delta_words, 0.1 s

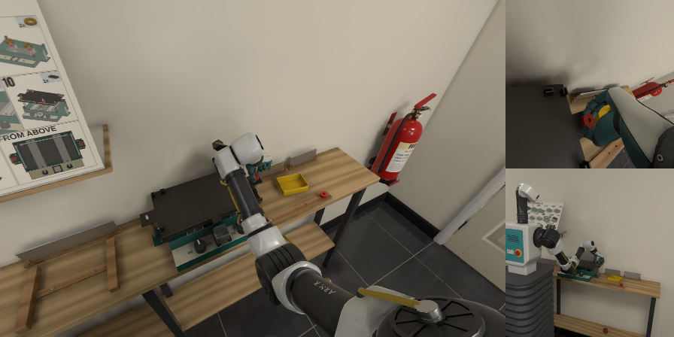R 9 544 590, 0 100 0, 33 0 95, 19, tips 11 30 124, 24 63 125, 6 64 125, -10 41 57, -22 41 52. Base. Head -28 40. Camera 662, 0 65 76, 100 -1 0

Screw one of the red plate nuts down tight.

R right 1 up 1 cw 12 close 15t508524492i498491497m499490495r500501499l500501499 B500500500
